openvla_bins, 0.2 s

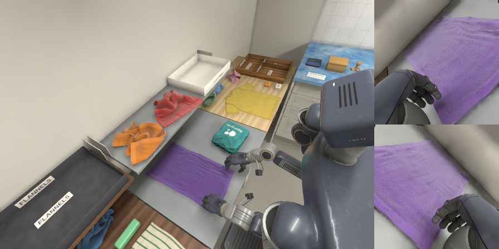R 260 249 1022, -4 67 74, -95 -25 18, 48, tips 15 16 124, 21 78 125, 4 78 125, -13 79 122, -28 81 109. L 135 397 890, 0 63 78, 68 57 -46, 48, tips 15 -15 125, 21 -78 126, 4 -79 126, -13 -79 121, -28 -81 109. Base. Camera 978, -8 -70 -71

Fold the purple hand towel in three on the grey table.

121 136 144 127 131 126 113 128 129 128 128 127 128 128 127 128 128 127 128 128 128 128 121 136 144 125 131 126 112 128 127 128 128 129 128 128 129 128 128 128 128 128 129 128 128 128 128
